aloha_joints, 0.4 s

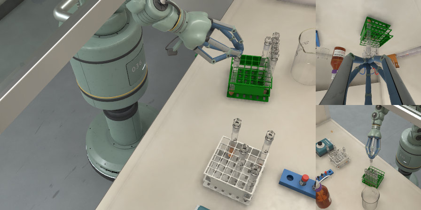R joints 48 3 -15 29 -94 -26 25, 525 -56 192, 62 47 -63, 6 77 63, 0, tips 0 -6 191, 3 -1 191, 4 5 193, -3 4 193, -5 -2 191. Torso joints 101. Camera 728 -779 894, -35 52 -78, 88 48 -7
[0.834, 0.052, -0.254, 0.504, -1.637, -0.450, 0.429, 0.00, 0.000, -0.006, 0.191, 0.003, -0.001, 0.191, 0.004, 0.005, 0.193, -0.003, 0.004, 0.193, -0.005, -0.002, 0.191, 0.101]

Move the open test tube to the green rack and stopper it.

[0.824, 0.056, -0.252, 0.510, -1.632, -0.444, 0.404, 0.48, 0.000, 0.036, 0.164, -0.051, 0.017, 0.147, -0.033, -0.046, 0.146, 0.033, -0.046, 0.146, 0.051, 0.017, 0.147, 0.100]
